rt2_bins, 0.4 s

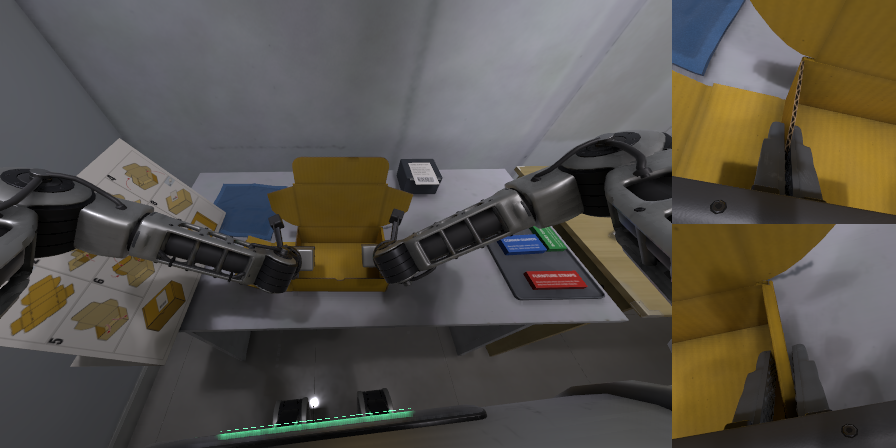R 427 -158 43, 61 -14 -78, -11 -99 10, 16. L 449 66 40, 68 -7 -73, -10 -99 0, 2. Base. Head -5 50. Camera 114 -7 544, 64 -6 -77, -9 -100 0

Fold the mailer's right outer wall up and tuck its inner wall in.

0 128 126 116 102 131 129 223 128 128 129 128 128 128 255 128 128 128 128 128
